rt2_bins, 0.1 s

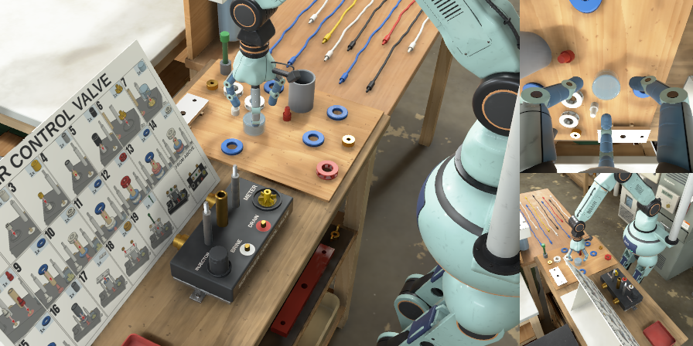R 493 -22 72, -1 0 -100, 51 86 0, 73, tips 0 -45 146, 39 22 146, -38 22 147. Base. Camera -49 1047 1067, 31 -63 -71, -89 -45 1

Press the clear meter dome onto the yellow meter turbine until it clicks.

0 128 128 125 129 127 128 125 128 130 128 127 127 128 130 127 128 128 128 128
